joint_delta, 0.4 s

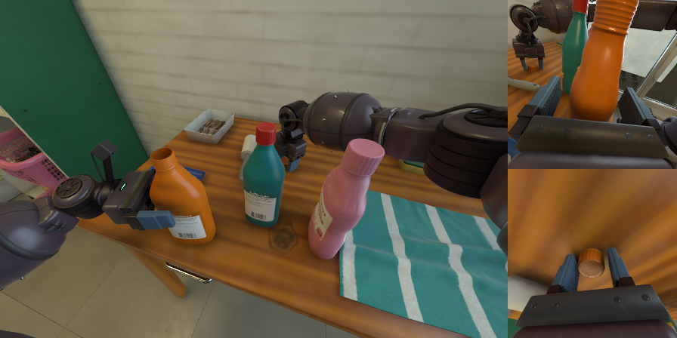R joints 118 24 -89 55 -87 73 -87, 809 72 17, 3 3 -100, -58 -81 -4, 48. L joints 4 55 16 135 135 -43 -76, 491 245 144, 32 -95 0, -95 -32 1, 94. Torso joints 93. Camera 320 26 427, 70 23 -68, 31 -95 0

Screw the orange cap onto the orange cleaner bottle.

R501498496496506521497500 L499500501500500500500500
